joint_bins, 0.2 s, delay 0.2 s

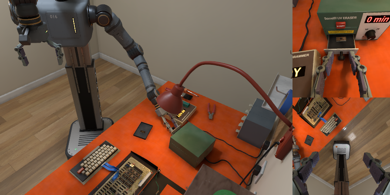R joints 106 -22 11 7 -116 25, 605 21 1327, 0 0 -100, 0 -100 0, 106. L joints -10 38 69 -9 -23 -116, 467 598 793, 62 47 -63, 60 -80 0, 40. Torso joints 814. Camera 1295 289 1704, -77 12 -62, 13 99 4

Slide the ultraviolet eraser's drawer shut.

128 128 128 128 128 128 255 136 127 119 133 131 119 96 128
